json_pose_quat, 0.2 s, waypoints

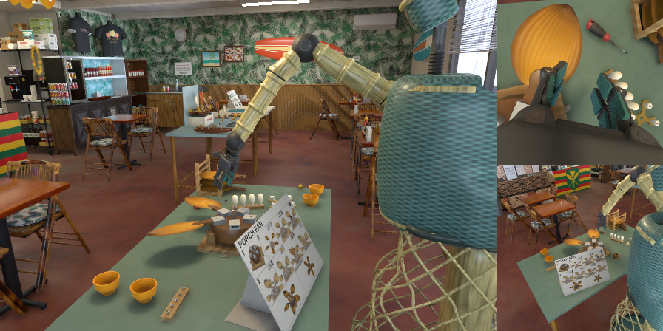R 875 -115 958, 39 -17 -91, -32 -95 4, 54. Base. Camera 141 1298 1491, 38 -88 -27, -92 -39 -2
{"arm": {"position": [0.875, -0.115, 0.958], "rotation": [0.054, 0.964, -0.152, 0.210], "gripper": 0.054}, "base": [0.000, 0.000, 0.000]}

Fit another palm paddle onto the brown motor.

{"arm": {"position": [0.905, -0.222, 0.960], "rotation": [0.057, 0.972, -0.084, 0.213]}}
